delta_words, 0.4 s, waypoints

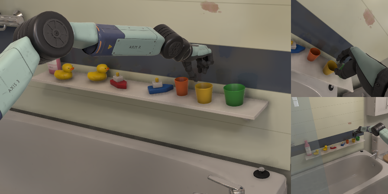R 121 507 1383, 21 94 27, 58 -34 74, 25, tips 15 27 124, 23 67 126, 6 66 125, -10 40 66, -21 39 60. Camera 612, -3 38 92, 100 9 0

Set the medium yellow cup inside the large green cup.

R down 46 away 2 tipaway 0 open 1t500500500i500500500m500500500l500500500
